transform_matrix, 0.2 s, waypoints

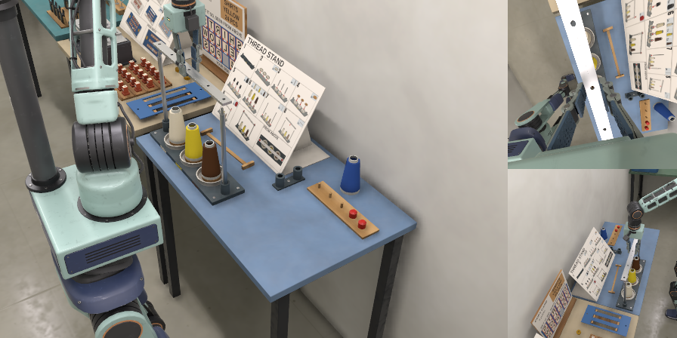R 388 386 336, 1 0 -100, 100 7 1, 27. Base. Camera -187 -1024 1151, 38 69 -62, 87 -49 0
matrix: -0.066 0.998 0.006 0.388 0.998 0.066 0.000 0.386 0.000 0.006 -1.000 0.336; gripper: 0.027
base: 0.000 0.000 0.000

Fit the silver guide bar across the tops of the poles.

matrix: -0.066 0.998 0.000 0.382 0.998 0.066 -0.003 0.385 -0.003 0.000 -1.000 0.335; gripper: 0.016
